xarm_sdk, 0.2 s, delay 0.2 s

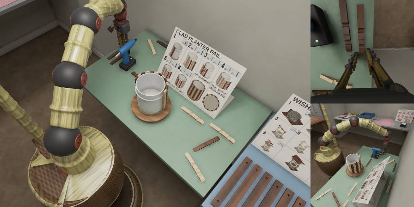R 679 428 21, 0 -1 -100, 0 100 -1, 29. Base. Camera 23 -472 1001, 40 38 -83, 69 -72 0
arm.set_servo_cartesian([678.9, 427.5, 20.9, -179.6, -0.2, -179.9])
arm.set_gripper_position(188)
base.move(0.0, 0.0, 0.0)

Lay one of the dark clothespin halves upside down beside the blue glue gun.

arm.set_servo_cartesian([679.1, 427.6, 21.1, -179.5, -0.3, -179.9])
arm.set_gripper_position(110)
